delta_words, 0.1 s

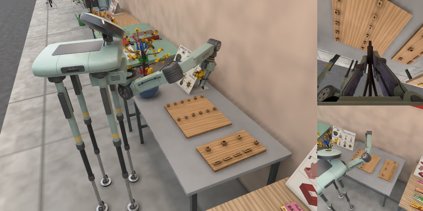R 212 790 1408, -31 93 -19, 67 7 -74, 13. Base. Camera 1070, -5 56 83, 100 8 0

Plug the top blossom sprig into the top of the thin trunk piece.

R left 40 up 31 away 49 tipaway 2 cw 11 tipleft 1 close 13
